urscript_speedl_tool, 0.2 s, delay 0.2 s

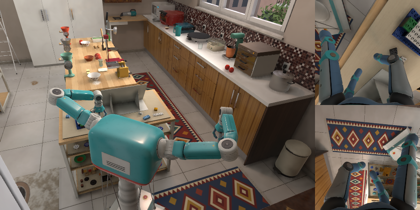R 455 972 1061, 0 100 1, -94 0 33, 18, tips 0 -16 123, 95 0 110, 0 16 123, -96 0 108. L -432 1074 1378, -3 100 5, -98 -2 -21, 43, tips 0 28 123, 93 0 112, 0 -28 123, -96 0 109. Base. Camera 1202, 2 56 83, 100 -4 0

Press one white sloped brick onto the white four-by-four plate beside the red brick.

speedl(in_tool([0.003, 0.001, -0.001, 0.00, 0.00, 0.00]), a=5) # right
rq_move(216) # right
set_thumb([0.000, 0.000, 0.000]) # right
set_index([0.000, 0.000, 0.000]) # right
set_middle([0.000, 0.000, 0.000]) # right
set_ring([0.000, 0.000, 0.000]) # right
speedl(in_tool([-0.001, -0.040, -0.001, 0.00, 0.02, 0.05]), a=5) # left
rq_move(168) # left
set_thumb([0.000, 0.000, 0.000]) # left
set_index([0.000, 0.000, 0.000]) # left
set_middle([0.000, 0.000, 0.000]) # left
set_ring([0.000, 0.000, 0.000]) # left
set_base([0.000, 0.000, 0.00])
